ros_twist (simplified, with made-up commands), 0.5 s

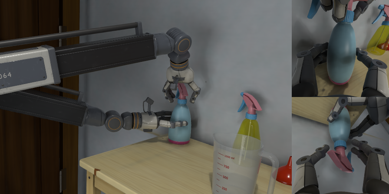R 814 -293 168, 49 23 -84, -43 90 0, 56, tips 0 -37 145, 12 36 147, -12 36 147. L 820 -284 84, 86 -51 0, -51 -86 1, 62, tips 0 44 145, 12 -34 146, -12 -37 146. Camera -58 -960 404, 70 68 -21, 70 -71 6

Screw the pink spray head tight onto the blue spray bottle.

right_twist: {linear: {x: 0.004, y: 0.004, z: -0.009}, angular: {x: 0.00, y: 0.00, z: 0.00}}
right_gripper: {position: 0.039}
right_thumb: {thumb_x: 0.000, thumb_y: 0.015, thumb_z: 0.000}
right_index: {index_x: 0.000, index_y: -0.014, index_z: 0.000}
right_middle: {middle_x: 0.000, middle_y: -0.014, middle_z: 0.000}
left_twist: {linear: {x: 0.000, y: 0.000, z: 0.000}, angular: {x: 0.00, y: 0.00, z: 0.00}}
left_gripper: {position: 0.048}
left_thumb: {thumb_x: 0.000, thumb_y: 0.000, thumb_z: 0.000}
left_index: {index_x: 0.000, index_y: 0.000, index_z: 0.000}
left_middle: {middle_x: 0.000, middle_y: 0.000, middle_z: 0.000}
